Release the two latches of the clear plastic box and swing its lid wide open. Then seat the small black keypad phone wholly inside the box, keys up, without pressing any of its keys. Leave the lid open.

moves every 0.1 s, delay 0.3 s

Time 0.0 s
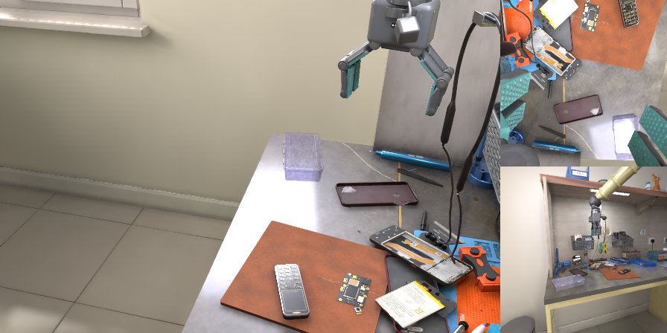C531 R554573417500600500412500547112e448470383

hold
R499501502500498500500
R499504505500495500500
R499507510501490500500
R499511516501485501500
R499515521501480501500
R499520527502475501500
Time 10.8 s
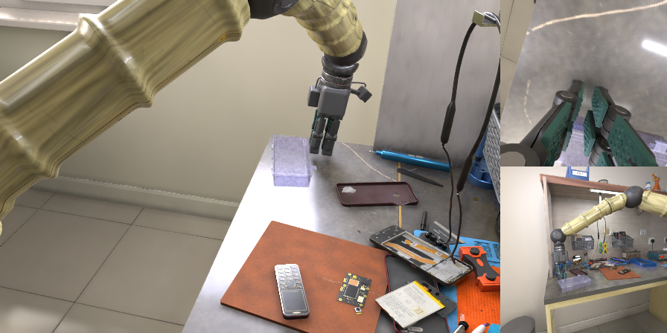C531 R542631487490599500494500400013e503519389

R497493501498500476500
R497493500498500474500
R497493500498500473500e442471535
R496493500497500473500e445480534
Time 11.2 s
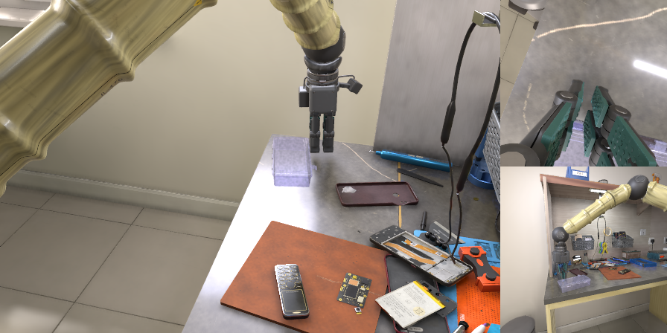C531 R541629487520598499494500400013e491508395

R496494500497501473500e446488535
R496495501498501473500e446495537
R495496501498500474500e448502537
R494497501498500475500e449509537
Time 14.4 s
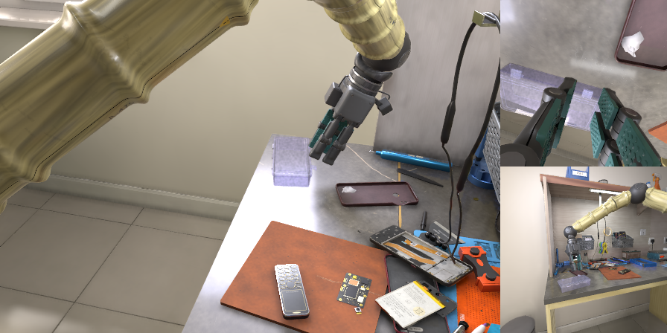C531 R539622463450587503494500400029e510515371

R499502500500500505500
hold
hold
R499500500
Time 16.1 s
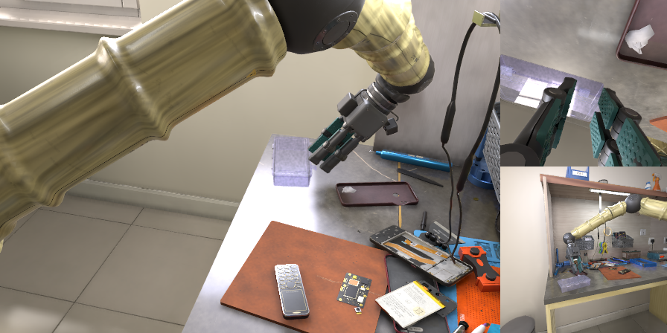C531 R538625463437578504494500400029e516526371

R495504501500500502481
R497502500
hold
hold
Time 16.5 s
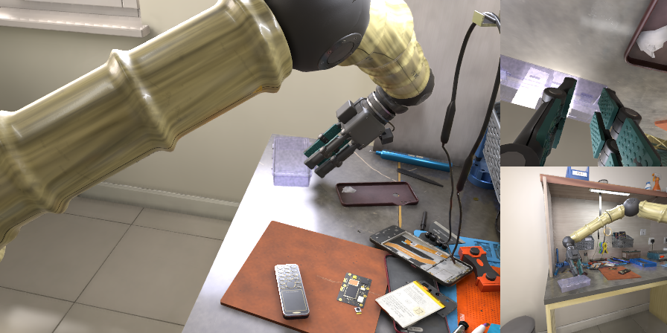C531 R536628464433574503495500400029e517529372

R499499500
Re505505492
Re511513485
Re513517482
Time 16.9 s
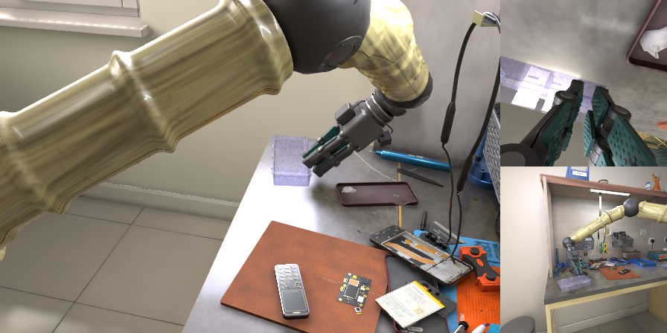C531 R536628464433574503495500400013e517529372

Re513518482
Re512519483
Re512521484
Re511521485
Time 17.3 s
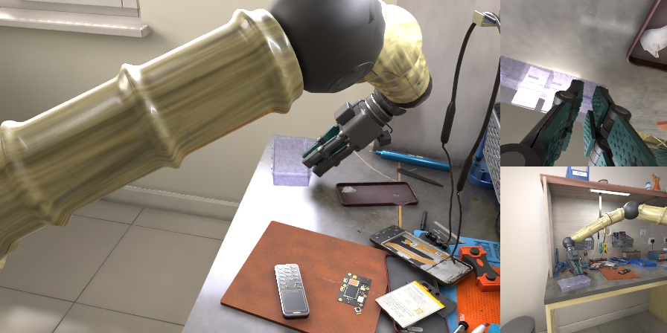C531 R536628464433574503495500400013e522536365

Re510520486
Re509521487
Re508521488
Re508523489
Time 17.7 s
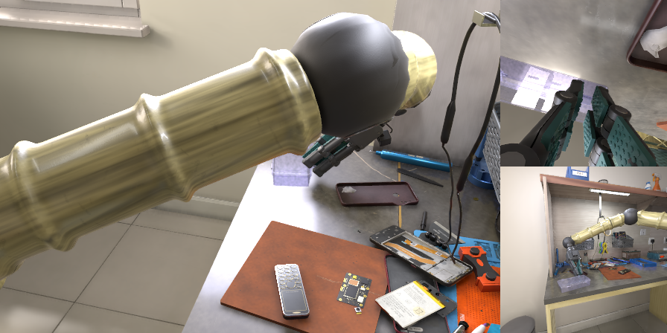C531 R536628464433574503495500400013e527545359

Re507522489
Re506521491
Re505520491
R499496500500500496500
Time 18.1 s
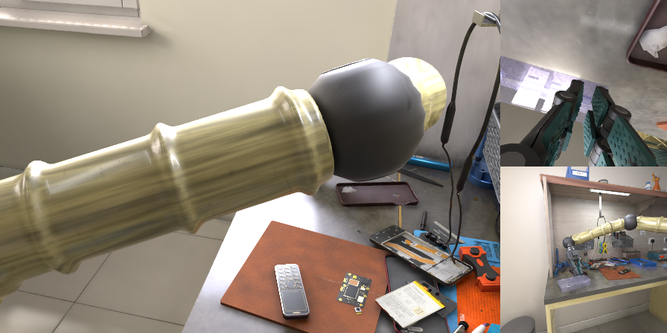C531 R536628464433574503495500400013e530554354

R498492500500500492500
R495486501499500486500
R494483501499500480500e497477489
R493481501499500477500
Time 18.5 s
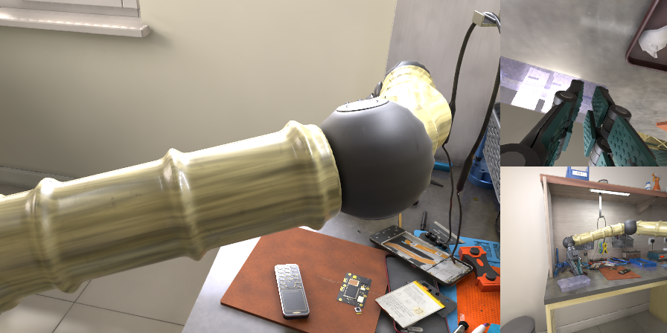C531 R536627464436577503495500400013e532557351

R492481500499500477500
R491481501498500476500
R490482501498500476500
R489484501498500477500
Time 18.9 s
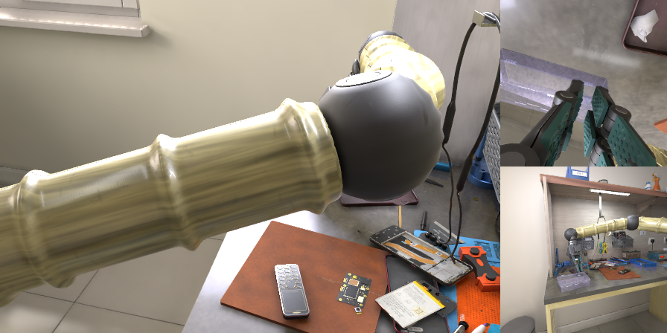C531 R533619464465594502494500400013e530545346

R488486500498500477500e489472502
R486487501498500476500e488473506
R485488501498500476500
R483490502498500477500
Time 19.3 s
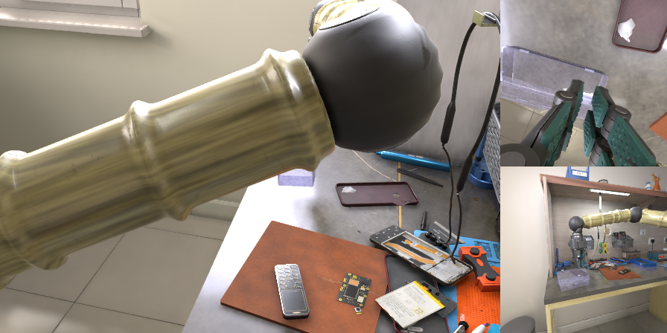C531 R530613464496600500494500400013e525532346

R482492502498500477500
R481495502498500476500e480472523
R480496501498500476500e479475527
R479498501498500477500e476476532
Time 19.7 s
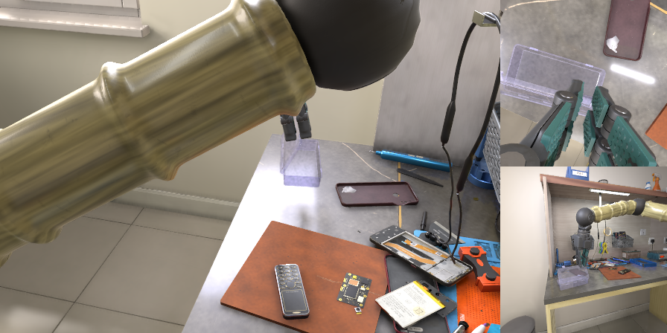C531 R523609465531595498494500400013e518519352

R479500502498500477500e473478538
R480502502498500476500e471481543
R480504502498500476500e470485546
R480506501498501477500e468490549
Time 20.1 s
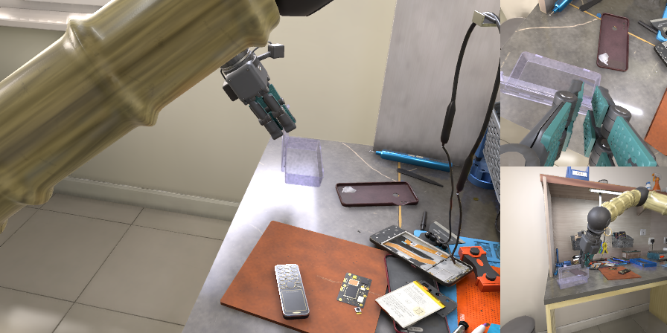C531 R513607465566575497495500400013e507508365

R481508501498501477500e467496552
R482509502498500477500e465501554
R482511501498500476500e464507556
R483514501499500476500e464515557
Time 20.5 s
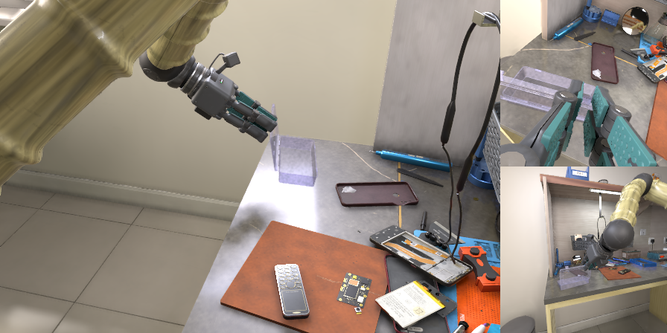C531 R506609465586551495494500400013e493504386

R483517501499500477500e465523557
R483521501498501477500e466532557
R483524501498501477500e466540555
R486526501498500479500e463539551
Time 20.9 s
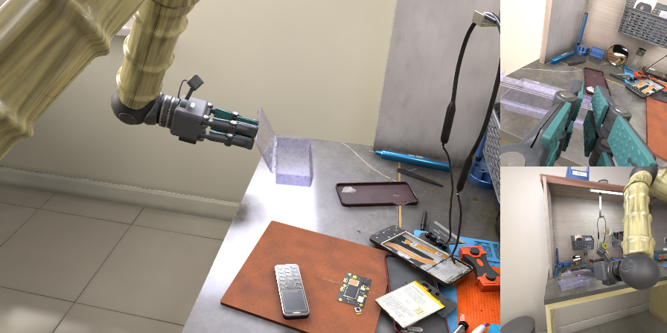C531 R498616466599513495495500400013e478510411

R491524501499500482500e455532546
R494518500499500487500e457523536
R495512500500500492516e468515523
R498506500500500496500e482508512
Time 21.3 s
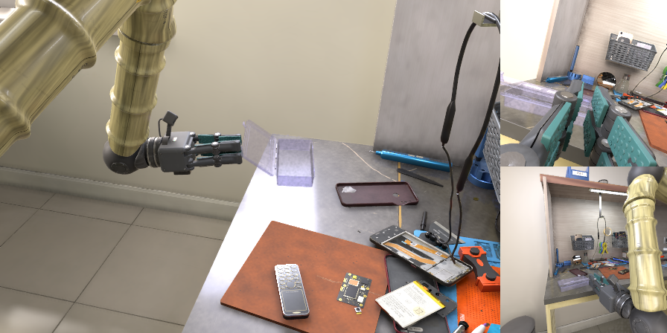C531 R492625466599484495495500400013e460525433

hold
hold
hold
hold
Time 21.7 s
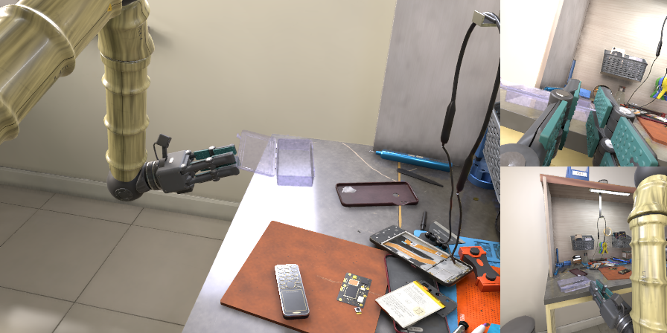C531 R491630466596472495495500400029e451530440

hold
hold
R501500499
hold
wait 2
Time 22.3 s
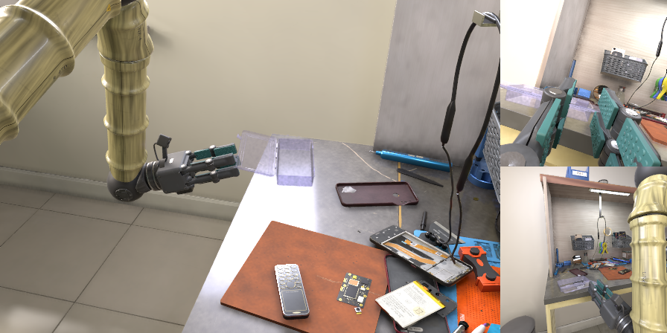C531 R491630466596473495495500400029e451530439

R493502500e486500506
R486502500500500502500e470494509
R479492497500500511500e465469497
R478481490500499522500e485444475
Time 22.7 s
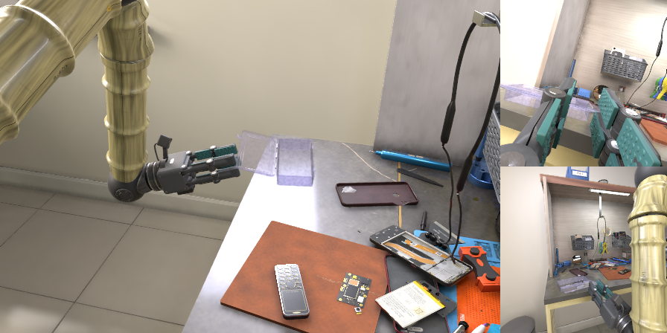C531 R490630466596473495495500400029e449530440

R486474480500499528500e516431453
R496474472500499530540e540432435
R505478467500499529540e550441426
R510481462500499527540e552452421
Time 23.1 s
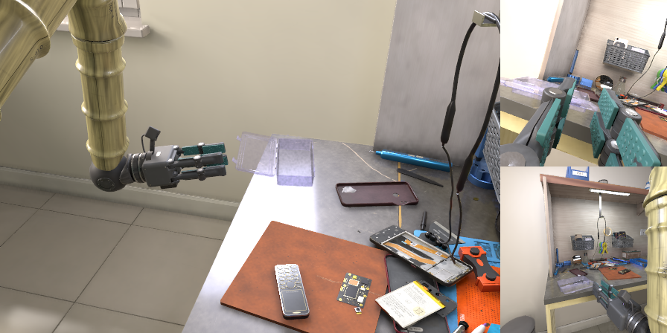C531 R483625463600494497496498400029e443510431

R513483460500499525540e547458418
R517488456500499524540e526458420
R519491453500499523530e504455422
R520493450499499523500e491457424
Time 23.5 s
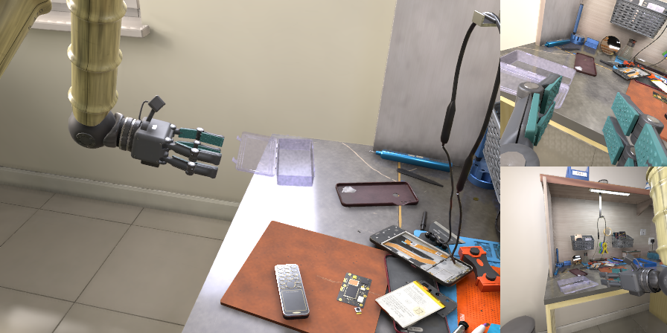C531 R486616446592539499500497400082e464488398

R523496447499499523500e486462426
R526501445500499523500e482468431
R527505443500499524500e480475440
R527508445499499524500e483483453
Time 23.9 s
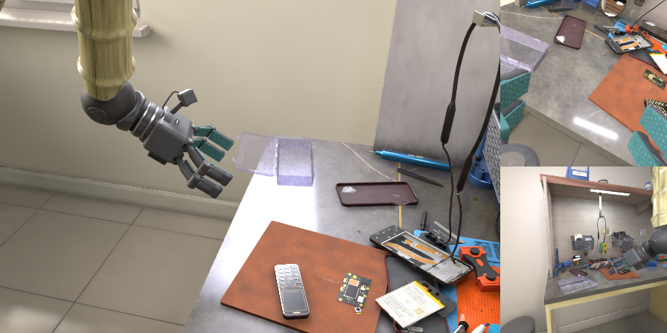C531 R494613427576565500503496400112e463469365

R525510452499499522500e495492463
R523512458499499521500e515502460
R521514464499500520500e533512452
R518516469499499519500e537517457
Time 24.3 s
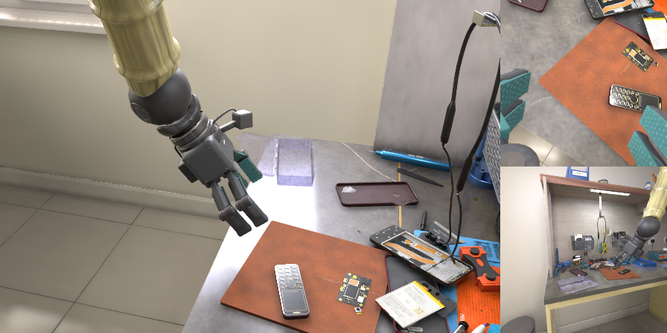C531 R506616403549587501506497400112e458462343

R515518474499499518500e531517471
R511517481499499517500e529518480
R507515488499499515500e530520482
R504512494500499511500e523516488
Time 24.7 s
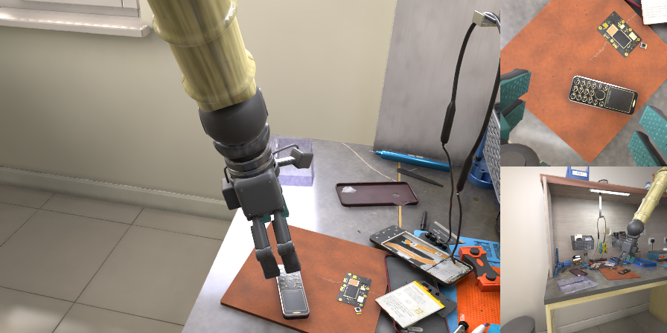C531 R515622388521598501508499400112e472468325

R501507498500499506500e513509496
R499502500499500503500e505503500
hold
R500500500500500500500
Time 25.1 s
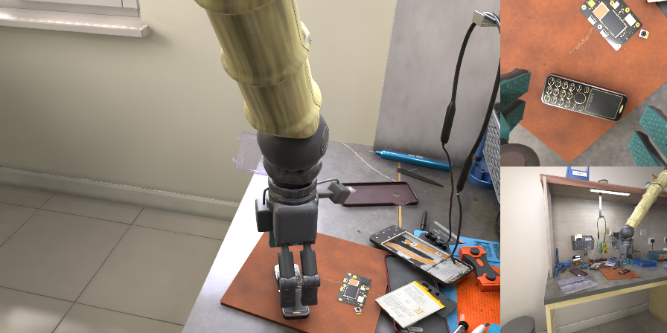C531 R518629383501600501510501401112e482475319

hold
R499500500
R499506501
R499512502
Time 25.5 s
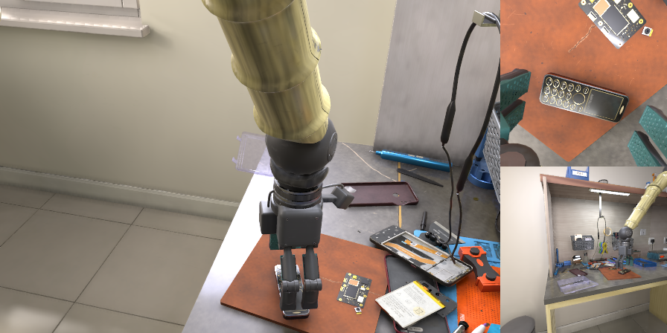C531 R518629383500600500510500400112e482475319

R500514502500499500500
R500512501
R499509500
R499508500500500499488
